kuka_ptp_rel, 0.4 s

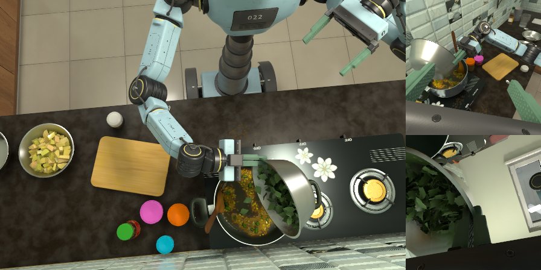R joints 73 26 -46 72 -63 69 138, 567 -40 397, 6 96 -29, -99 10 14, 3. L joints 94 39 -27 120 -87 88 18, 355 104 598, 54 -73 -42, -84 -49 -22, 110. Torso joints 322. Camera 667 -205 1276, -21 1 -98, 9 100 -1

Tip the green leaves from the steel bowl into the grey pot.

R: PTP_REL {A1 -8.50, A2 -0.73, A3 7.68, A4 -3.49, A5 10.15, A6 -0.88, A7 -7.33}
R: GRIP(0.0)
